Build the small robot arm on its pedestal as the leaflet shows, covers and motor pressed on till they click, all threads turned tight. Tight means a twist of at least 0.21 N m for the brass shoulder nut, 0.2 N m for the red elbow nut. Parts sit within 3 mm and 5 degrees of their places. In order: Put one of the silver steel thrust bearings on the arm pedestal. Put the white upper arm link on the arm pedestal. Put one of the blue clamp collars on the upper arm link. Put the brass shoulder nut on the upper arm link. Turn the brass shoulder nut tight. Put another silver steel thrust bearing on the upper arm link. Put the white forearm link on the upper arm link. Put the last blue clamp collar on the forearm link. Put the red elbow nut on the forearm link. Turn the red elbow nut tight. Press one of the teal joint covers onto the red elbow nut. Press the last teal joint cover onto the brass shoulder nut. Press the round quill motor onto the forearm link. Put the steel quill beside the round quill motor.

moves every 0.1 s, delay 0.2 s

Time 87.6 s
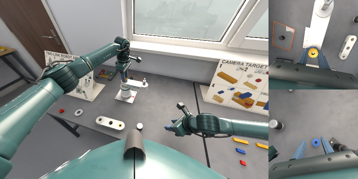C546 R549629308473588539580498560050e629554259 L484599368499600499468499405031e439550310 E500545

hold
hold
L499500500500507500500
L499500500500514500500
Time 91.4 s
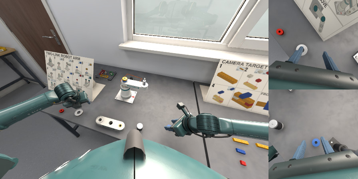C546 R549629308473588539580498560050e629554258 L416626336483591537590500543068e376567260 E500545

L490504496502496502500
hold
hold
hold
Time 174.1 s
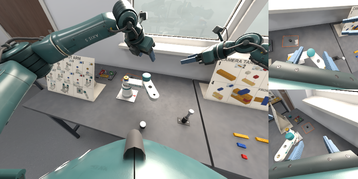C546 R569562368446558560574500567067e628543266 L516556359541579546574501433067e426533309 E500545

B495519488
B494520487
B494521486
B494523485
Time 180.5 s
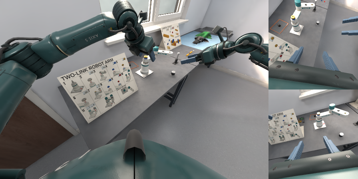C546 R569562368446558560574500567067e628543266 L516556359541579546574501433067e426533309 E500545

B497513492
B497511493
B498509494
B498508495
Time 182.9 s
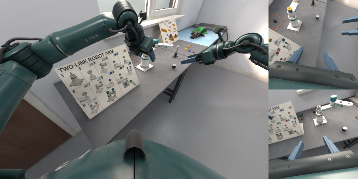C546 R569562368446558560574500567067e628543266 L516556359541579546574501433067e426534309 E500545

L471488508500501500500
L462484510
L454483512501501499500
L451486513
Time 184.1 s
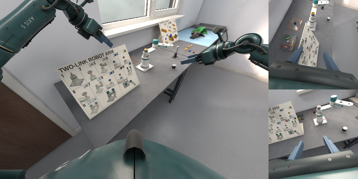C546 R569562368446558560574500567067e628543266 L460544373545577545571500430070e396535295 E500545

L449503514501501500500
L450506514500501499500
L451513513500501499500
L456521512
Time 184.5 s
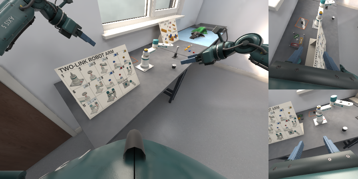C546 R569562368446558560574500567067e628543266 L440545379546577545570501429070e392536291 E500545

L462532511501501500500
L471542509501502500500
L481548506
L490551503501501499500
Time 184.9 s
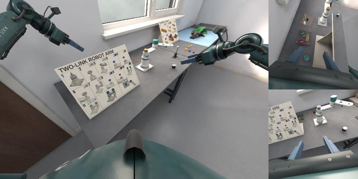C546 R569562368446558560574500567067e628543266 L422556383547576545568500427070e389540289 E500545

L496552501
L499553500500501500500
L501553500500501500500
L501553501
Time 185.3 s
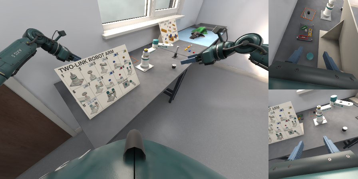C546 R569562368446558560574500567067e628543266 L418581384549575544567500426070e387552286 E500545

L500550501501501499500
L500544500
L500533500
L501522500
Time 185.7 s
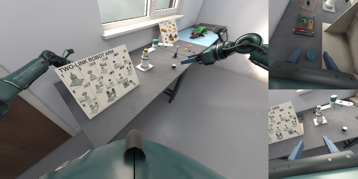C546 R569562368446558560574500567067e628543266 L418601384550574544566500425070e389559285 E500545

L500511500
hold
hold
hold
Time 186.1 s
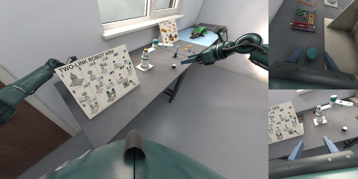C546 R569562368446558560574500567067e628543266 L418609384550574544566500425070e390563285 E500545

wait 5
L502506500
L504512501
L504515501
L503515501
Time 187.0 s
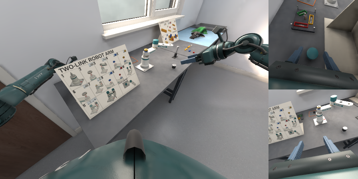C546 R569562368446558560574500567067e628543266 L419610384550574544566500425070e391563285 E500545

L501518500
L501520500
L500517500
L500511500
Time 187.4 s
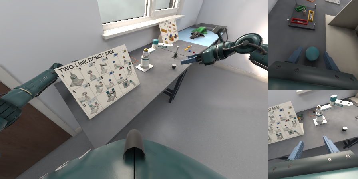C546 R569562368446558560574500567067e628543266 L420617385550574544566500425070e393566286 E500545

L500505500
hold
hold
L500500500500501500470
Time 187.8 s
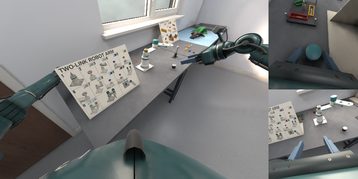C546 R569562368446558560574500567067e628543266 L420622384550574544566500425070e395568286 E500545

hold
hold
hold
hold
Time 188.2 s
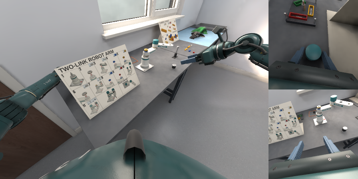C546 R569562368446558560574500567067e628543266 L420622384551574544565500424051e395568287 E500545

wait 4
L500498500
L500491500
L500481500
L500469500
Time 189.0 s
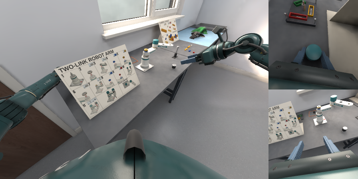C546 R569562368446558560574500567067e628543266 L420622384551574544565500424050e395568287 E500545

L499459499
L500451499
L500448500
L500447500
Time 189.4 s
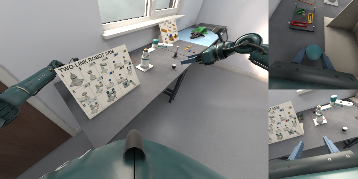C546 R569562368446558560574500567067e628543266 L420609385550574544565500424050e391563286 E500545

L500448500
L500451500
L500456499
L500467499
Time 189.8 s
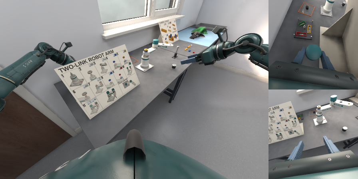C546 R569562368446558560574500567067e628543266 L420587385550574544565500424050e388554286 E500545

L500479500
L500490501
hold
L500500500
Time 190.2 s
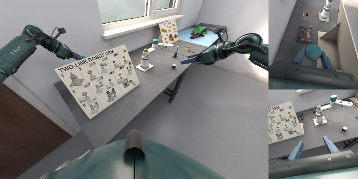C546 R569562368446558560574500567067e628543266 L420572384551574544565500424050e388548288 E500545

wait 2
B501498501
B502496502
B504493504
B506490506
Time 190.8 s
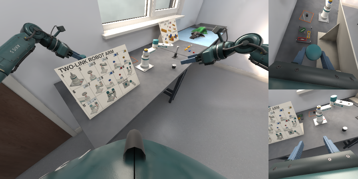C546 R569562368446558560574500567067e628543266 L420571385551574544565500424050e389548288 E500545

B508487508
B510484509
B511482511
B513479513
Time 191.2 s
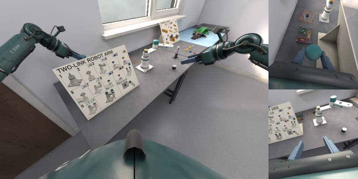C546 R569562368446558560574500567067e629543267 L420571385551574544565500424050e389548288 E500545

B514477514
B516475515
B517473517
B518470518
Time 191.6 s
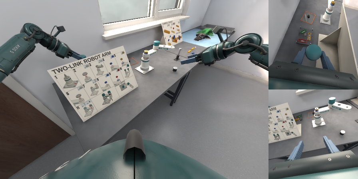C546 R569562368446559560574500567067e628543266 L420571385551574544565500424050e388548288 E500545

B519468519
B520467520
B521466521
B522465521
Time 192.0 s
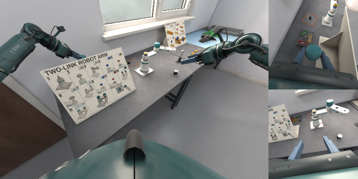C546 R569562368446559560574500567067e628543266 L420571385551574544565500424050e388548288 E500545

B523463522
B524462523
B524461523
B524461523
